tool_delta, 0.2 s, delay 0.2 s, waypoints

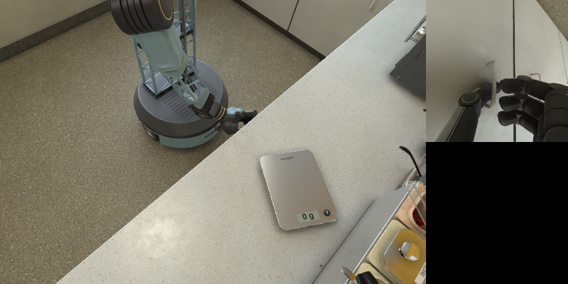R 234 963 566, 84 51 -20, 24 0 97, 0, tips 0 -3 178, 30 14 133, 0 15 133, -30 14 133. Camera 1157, 5 88 48, 100 -5 0

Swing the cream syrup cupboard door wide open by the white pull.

R531526446493507496500t500505497i500500500m500500500r500500500
